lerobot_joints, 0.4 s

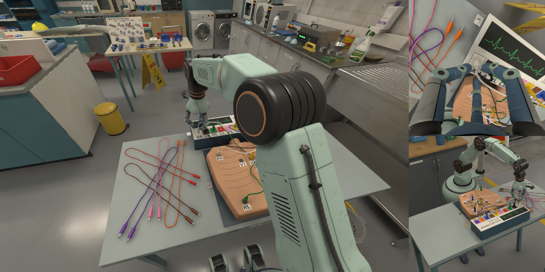R joints -11 29 67 -2 73 101, 562 104 130, 0 0 -100, 0 -100 0, 23, tips 0 -20 147, 16 9 146, -17 10 146. Torso joints 186. Base. Head -13 46. Camera 56 192 587, 68 -16 -72, -22 -97 0
{"j1.pos": -10.6, "j2.pos": 29.0, "j3.pos": 67.3, "j4.pos": -1.9, "j5.pos": 73.2, "j6.pos": 101.0, "grip.pos": 16, "thumb_x.pos": 0.0, "thumb_y.pos": -19.8, "thumb_z.pos": 146.6, "index_x.pos": 16.4, "index_y.pos": 9.5, "index_z.pos": 146.3, "middle_x.pos": -17.4, "middle_y.pos": 10.2, "middle_z.pos": 146.2, "t1.pos": 185.8, "forward.pos": 0.0, "left.pos": 0.0, "turn_left.pos": 0.0, "pan.pos": -12.9, "tilt.pos": 45.8}

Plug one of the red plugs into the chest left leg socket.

{"j1.pos": -10.6, "j2.pos": 29.0, "j3.pos": 67.3, "j4.pos": -1.9, "j5.pos": 73.3, "j6.pos": 101.0, "grip.pos": 5, "thumb_x.pos": 0.0, "thumb_y.pos": -14.8, "thumb_z.pos": 144.1, "index_x.pos": 9.9, "index_y.pos": 6.0, "index_z.pos": 143.3, "middle_x.pos": -11.4, "middle_y.pos": 6.7, "middle_z.pos": 143.2, "t1.pos": 185.8, "forward.pos": -0.1, "left.pos": 0.0, "turn_left.pos": 0.0, "pan.pos": -12.8, "tilt.pos": 45.8}
